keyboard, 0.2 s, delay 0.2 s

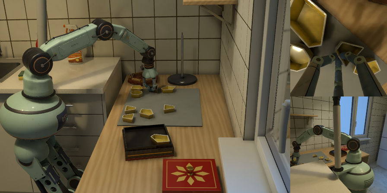R 8 842 2143, 7 99 12, 100 -7 3, 4, tips 0 -9 147, 11 6 147, -7 4 147. Base. Camera 876, -1 38 92, 100 4 0

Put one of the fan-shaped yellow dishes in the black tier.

> r4 z21 thumb 0 6 -6 index -8 -5 -9 middle 8 -5 -9
